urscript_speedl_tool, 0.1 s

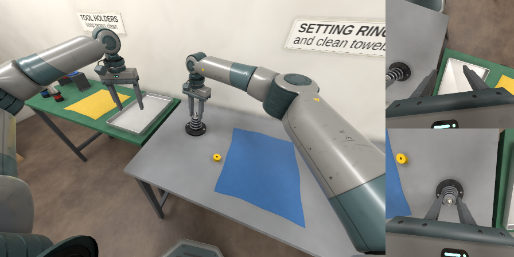R 17 435 562, 0 100 0, -80 0 60, 43. L -282 352 520, 0 100 0, -100 0 -5, 85. Base. Camera 1351, 0 68 73, 100 0 0

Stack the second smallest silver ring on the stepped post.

speedl(in_tool([0.000, 0.000, 0.000, 0.00, 0.00, 0.00]), a=5) # right
rq_move(189) # right
speedl(in_tool([0.000, 0.000, 0.000, 0.00, 0.00, 0.00]), a=5) # left
rq_move(86) # left
set_base([0.000, 0.000, 0.00])
